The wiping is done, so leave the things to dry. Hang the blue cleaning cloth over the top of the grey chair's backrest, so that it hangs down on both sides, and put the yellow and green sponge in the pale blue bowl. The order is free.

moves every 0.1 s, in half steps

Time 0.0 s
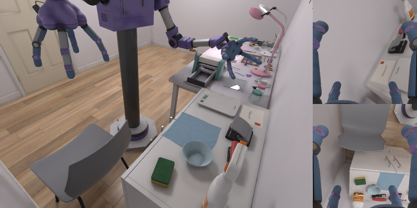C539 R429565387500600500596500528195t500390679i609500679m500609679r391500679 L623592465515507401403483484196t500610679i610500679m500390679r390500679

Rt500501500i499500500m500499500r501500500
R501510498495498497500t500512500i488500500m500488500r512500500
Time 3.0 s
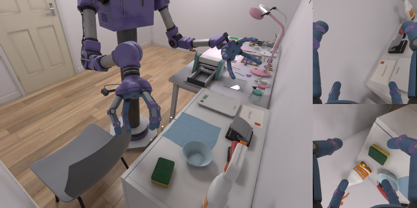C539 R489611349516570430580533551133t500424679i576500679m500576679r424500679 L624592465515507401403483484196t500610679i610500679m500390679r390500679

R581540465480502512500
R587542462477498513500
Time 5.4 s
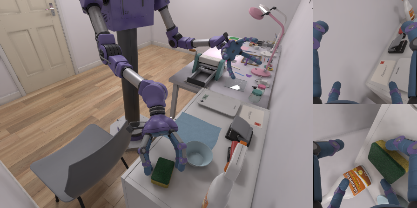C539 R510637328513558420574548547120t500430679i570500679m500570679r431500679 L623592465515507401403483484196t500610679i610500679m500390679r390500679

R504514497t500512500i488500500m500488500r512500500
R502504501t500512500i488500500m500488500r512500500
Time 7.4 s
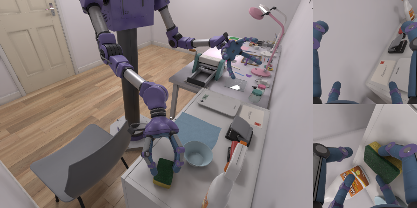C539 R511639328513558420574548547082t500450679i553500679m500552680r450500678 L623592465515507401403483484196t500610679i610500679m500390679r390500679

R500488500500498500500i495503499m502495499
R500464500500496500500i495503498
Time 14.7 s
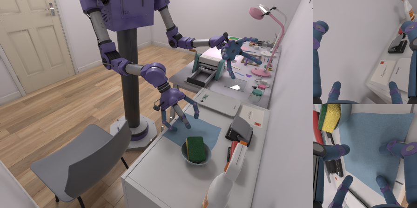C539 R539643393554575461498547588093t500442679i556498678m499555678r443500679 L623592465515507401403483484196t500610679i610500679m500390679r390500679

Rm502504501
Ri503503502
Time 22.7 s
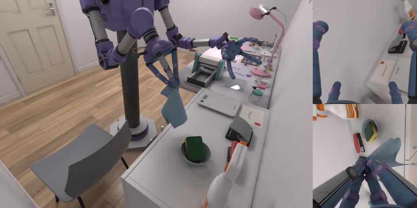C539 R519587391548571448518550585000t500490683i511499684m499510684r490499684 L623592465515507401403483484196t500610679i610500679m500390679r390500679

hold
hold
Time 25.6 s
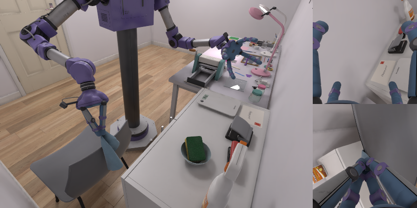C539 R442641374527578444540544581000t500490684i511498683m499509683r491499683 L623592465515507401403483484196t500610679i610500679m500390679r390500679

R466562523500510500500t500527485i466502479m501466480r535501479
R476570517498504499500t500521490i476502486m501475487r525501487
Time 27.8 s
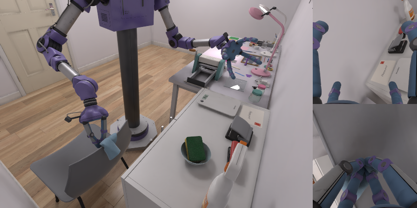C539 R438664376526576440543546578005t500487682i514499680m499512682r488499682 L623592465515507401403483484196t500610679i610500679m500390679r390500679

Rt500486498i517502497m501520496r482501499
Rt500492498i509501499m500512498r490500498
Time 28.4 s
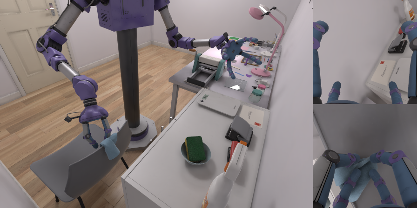C539 R438664377526576440543546578041t500469679i530500679m500530679r470500678 L624592465515507401403483484196t500610679i610500679m500390679r390500679

R459494535498502499500t500473500i533500500m500533500r461500499
R459484553496504498500t500466500i537500500m500537500r464500500
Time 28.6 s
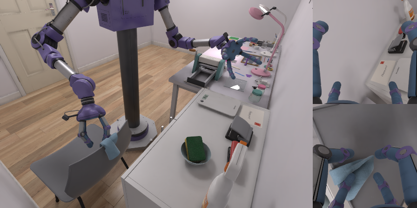C539 R433664380526575439544547577079t500450679i549500679m500549679r447500678 L623592465515507401403483484196t500610679i610500679m500390679r390500679

R478470570495508497500t500475500i526500500m500526500r478500501
R500458579495510497500
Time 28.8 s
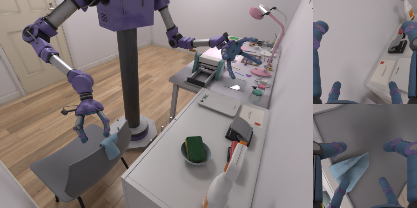C539 R430661387525574437546548575120t500430679i570500679m500570679r428500679 L623592465515507401403483484196t500610679i610500679m500390679r390500679

R514456574495512497500
R513462558495510497500t500499500
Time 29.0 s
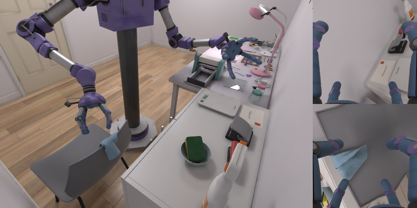C539 R432656395524572435550549572129t500425679i574500679m500574679r425500679 L624592465515507401403483484196t500610679i610500679m500390679r390500679

R508476533496506498500
R504490513
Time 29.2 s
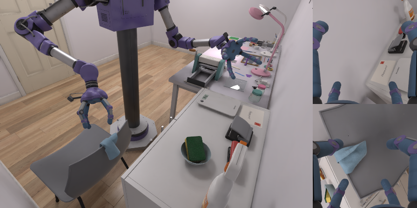C539 R432653399523571433552550570129t500425679i575500679m500575679r425500679 L623592465515507401403483484196t500610679i610500679m500390679r390500679

hold
hold
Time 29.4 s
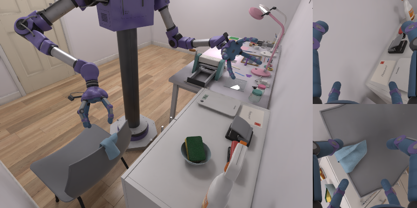C539 R433653399522571433552550570130t500425679i575500679m500575679r425500679 L623592465515507401403483484196t500610679i610500679m500390679r390500679

hold
hold
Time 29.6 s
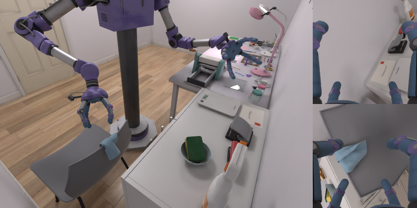C539 R433653399522571433552549570130t500425679i575500679m500575679r425500679 L623592465515507401403483484196t500610679i610500679m500390679r390500679

hold
hold
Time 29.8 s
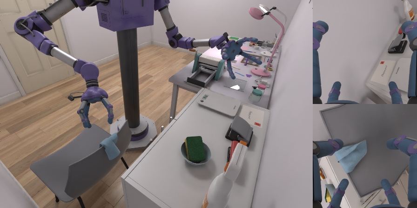C539 R433653399522571433552549570130t500425679i575500679m500575679r425500679 L623592465515507401403483484196t500610679i610500679m500390679r390500679

hold
hold
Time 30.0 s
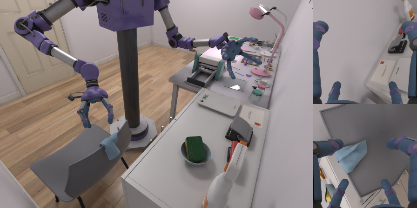C539 R433653399522571433552549570130t500425679i575500679m500575679r425500679 L623592465515507401403483484196t500610679i610500679m500390679r390500679

done
